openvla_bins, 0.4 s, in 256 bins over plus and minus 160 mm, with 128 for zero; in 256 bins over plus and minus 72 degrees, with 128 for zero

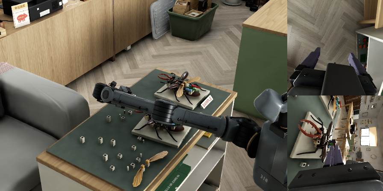R -15 30 1980, 87 23 43, 40 -85 -34, 3. L 169 689 1540, -2 84 54, -55 -46 70, 94. Base. Camera 2110, 2 -84 -54

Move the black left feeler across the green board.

92 169 137 137 106 168 0 128 128 128 128 128 128 255 128 128 128
